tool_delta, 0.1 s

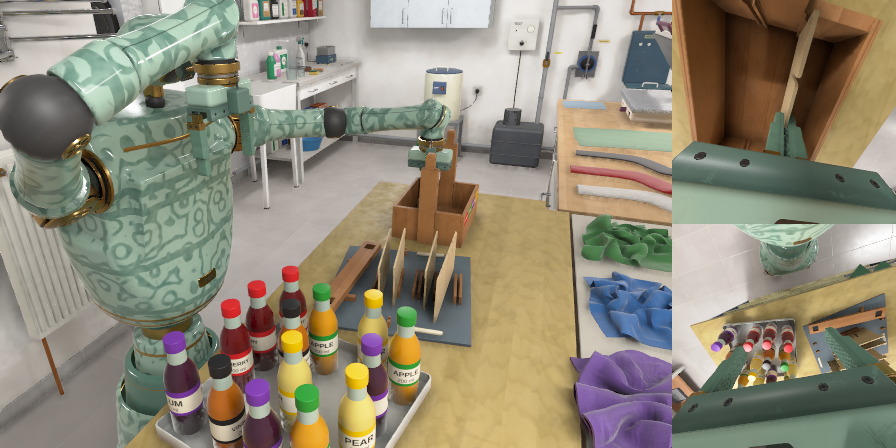R -184 233 772, 0 100 0, 42 0 91, 110. L 247 486 1251, 0 100 0, -92 0 39, 3. Base. Camera 1440, -1 42 91, 100 2 0

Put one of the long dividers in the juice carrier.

R500500500 L500500503500500500497
